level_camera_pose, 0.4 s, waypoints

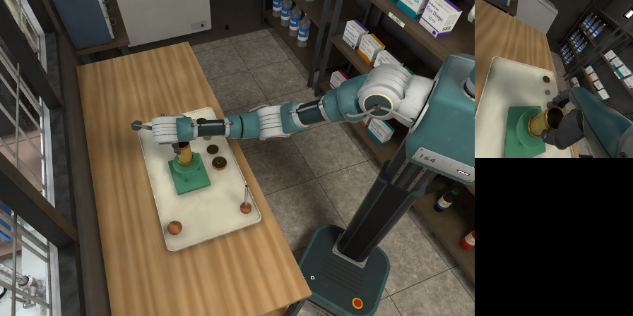R -198 891 714, 0 100 0, 24 0 97, 44, tips 17 16 125, 24 74 126, 5 76 126, -10 43 56, -22 42 51. Base. Camera 1861, -1 81 59, 100 1 0
R451723429500600500524500597044t500500500i500500500m500500500r500500500l500500500 B500500500

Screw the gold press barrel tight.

R451723428500600500507500600053t499495499i500507500m500507500r500500501l500500501
